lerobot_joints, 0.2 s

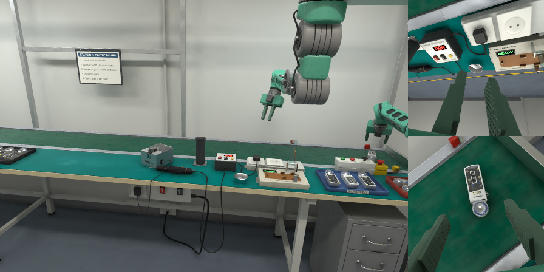R joints -5 1 19 74 143 72 9, 606 -239 131, 56 -20 -81, -34 -94 0, 76. L joints 8 2 78 12 95 155 -106, 435 367 244, -45 23 -87, -45 -89 0, 26. Torso joints 413. Base. Camera -971 386 599, 93 21 -31, 22 -97 2
{"right_j1.pos": -5.5, "right_j2.pos": 1.2, "right_j3.pos": 19.0, "right_j4.pos": 74.1, "right_j5.pos": 143.2, "right_j6.pos": 72.5, "right_j7.pos": 8.7, "right_grip.pos": 73, "left_j1.pos": 8.1, "left_j2.pos": 1.8, "left_j3.pos": 77.9, "left_j4.pos": 11.7, "left_j5.pos": 95.1, "left_j6.pos": 155.4, "left_j7.pos": -105.5, "left_grip.pos": 25, "t1.pos": 413.4, "forward.pos": 0.0, "left.pos": 0.0, "turn_left.pos": 0.0}

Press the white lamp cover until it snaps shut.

{"done": true}
